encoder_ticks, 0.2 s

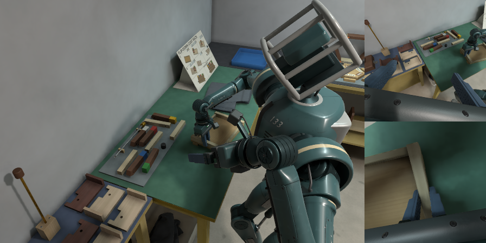R joints 11 67 -32 117 -110 87 -110, 307 -325 42, -15 9 -98, 55 83 0, 18. L joints 54 71 3 136 -69 84 4, 325 210 484, 56 -61 -57, -81 -55 -21, 110. Torso joints 422. Base. Camera 371 743 989, 4 -80 -60, -100 -2 -3
2171,2813,1679,3379,796,3035,797,18,2667,2860,2084,3594,1265,3005,2089,110,422,0,0,2048

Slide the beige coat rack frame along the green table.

2214,2762,1653,3375,772,3082,808,0,2665,2860,2085,3593,1265,3005,2088,110,422,0,0,2048
